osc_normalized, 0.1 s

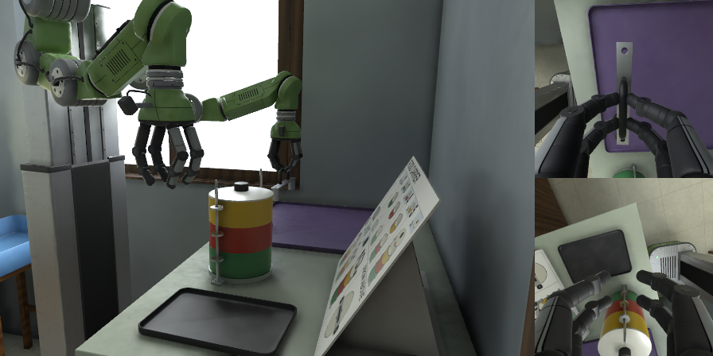R 441 -303 250, -1 0 -100, -99 13 1, 32, tips 19 -24 147, 18 24 147, -18 24 146, -18 -24 146. L 411 327 169, 0 0 -100, 100 6 0, 4, tips 18 9 145, 18 -11 146, -18 -11 146, -18 9 146. Base. Camera 878 -874 384, -40 90 -19, 91 40 1

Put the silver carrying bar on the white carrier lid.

[0.000, 0.000, 0.000, 0.000, 0.000, 0.000, 0.49, 0.000, 0.000, 0.000, 0.000, 0.000, 0.000, 0.000, 0.000, 0.000, 0.000, 0.000, 0.000, 0.081, -0.141, 0.057, -0.002, 0.000, -0.031, 1.00, 0.000, 0.000, 0.000, 0.000, 0.000, 0.000, 0.000, 0.000, 0.000, 0.000, 0.000, 0.000, 0.000, 0.000, 0.000]
